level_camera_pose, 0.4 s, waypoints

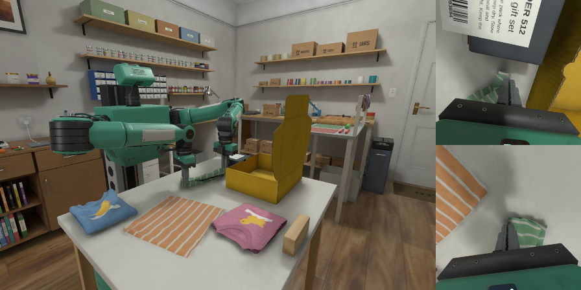R -139 366 814, 0 100 -1, -55 1 83, 2. L 35 348 931, -1 100 0, 78 1 -62, 2. Base. Camera 401, 0 25 97, 100 0 0
R465591453500600499445501583002 L509587483499600500578501438002 B500500500

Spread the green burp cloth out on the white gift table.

R465591453500600499444501583005 L512593480499600500578500438000
